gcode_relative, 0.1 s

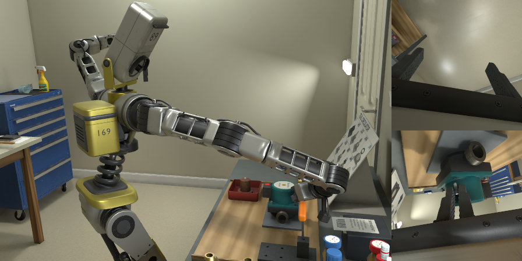R 378 -527 104, 19 79 -58, -97 23 0, 9. L 311 448 404, 0 0 -100, 0 100 0, 110. Base. Camera -445 -1285 615, 51 82 -25, 85 -53 -4

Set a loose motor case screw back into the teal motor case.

T1 G91 G1 X-0.3 Y0.0 Z-2.3 A0.0 B0.0 C0.0 S6.0
